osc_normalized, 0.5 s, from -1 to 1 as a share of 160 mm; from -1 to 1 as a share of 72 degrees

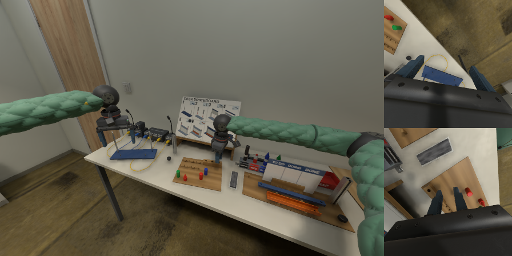R 650 -288 129, 0 0 -100, -70 72 -1, 27. L 716 186 261, 0 0 -100, 0 100 0, 110. Base. Camera 152 -22 577, 88 -21 -44, -23 -97 0

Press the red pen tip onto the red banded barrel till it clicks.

[0.051, 0.749, -0.128, 0.000, 0.000, 0.000, 0.50, 0.000, 0.002, 0.000, 0.000, 0.000, 0.000, -1.00, 0.000, 0.000, 0.000]
